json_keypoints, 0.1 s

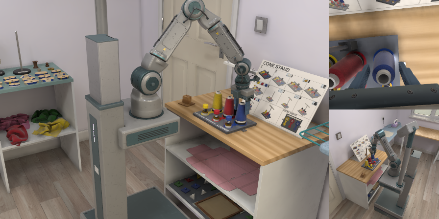R 492 -193 846, 10 0 -100, -1 -100 -1, 64. Base. Camera -705 -1329 1524, 50 77 -39, 84 -54 1
{"arm": {"points": [479.8, -193.9, 965.5, 492.0, -151.5, 846.3, 491.3, -235.1, 845.9]}, "base": [0.0, 0.0, 0.000]}

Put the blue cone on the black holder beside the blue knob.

{"arm": {"points": [479.2, -193.5, 984.9, 491.5, -151.1, 865.7, 490.8, -234.8, 865.3]}}
